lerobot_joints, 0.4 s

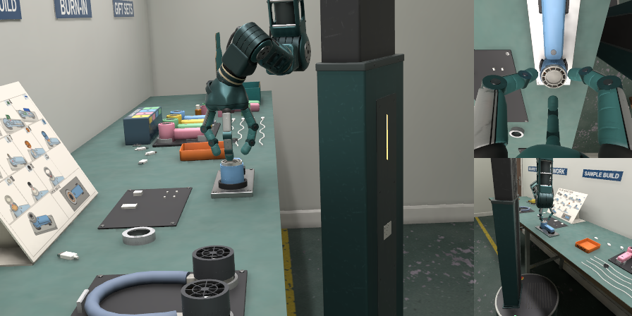R joints -102 -18 124 -42 -109 -92, 113 184 92, 0 0 -100, -100 -1 0, 53, tips 0 -35 153, 30 17 152, -30 17 152. Torso joints 765. Base. Camera -669 1327 379, 54 -81 -21, -84 -55 -5
{"j1.pos": -101.5, "j2.pos": -18.2, "j3.pos": 124.3, "j4.pos": -41.8, "j5.pos": -109.4, "j6.pos": -92.4, "grip.pos": 36, "thumb_x.pos": 0.0, "thumb_y.pos": -35.0, "thumb_z.pos": 152.6, "index_x.pos": 30.1, "index_y.pos": 17.4, "index_z.pos": 152.2, "middle_x.pos": -29.9, "middle_y.pos": 17.2, "middle_z.pos": 152.3, "t1.pos": 765.2, "forward.pos": 0.0, "left.pos": 0.0, "turn_left.pos": 0.0}

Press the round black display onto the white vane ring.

{"j1.pos": -101.5, "j2.pos": -18.2, "j3.pos": 124.3, "j4.pos": -41.8, "j5.pos": -109.4, "j6.pos": -92.4, "grip.pos": 78, "thumb_x.pos": 0.0, "thumb_y.pos": -71.9, "thumb_z.pos": 155.3, "index_x.pos": 64.1, "index_y.pos": 36.7, "index_z.pos": 154.9, "middle_x.pos": -63.9, "middle_y.pos": 36.6, "middle_z.pos": 155.0, "t1.pos": 765.2, "forward.pos": 0.1, "left.pos": 0.0, "turn_left.pos": 0.0}
